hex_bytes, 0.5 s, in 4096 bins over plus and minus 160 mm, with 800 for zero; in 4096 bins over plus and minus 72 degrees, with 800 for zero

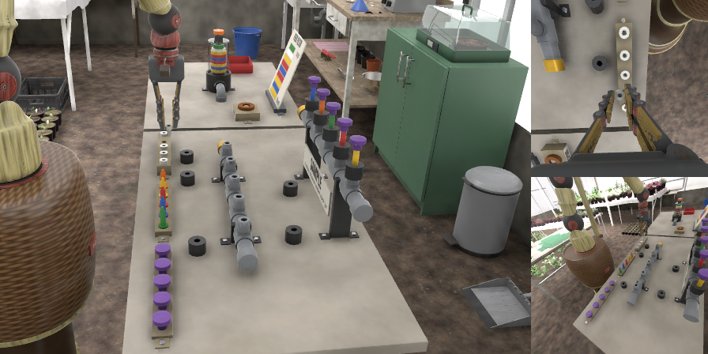R -244 599 1474, 0 100 0, -99 0 -15, 21. Camera 697, 2 46 89, 100 -4 0

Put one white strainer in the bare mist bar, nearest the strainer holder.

B773EC6607F77F77FFE0E
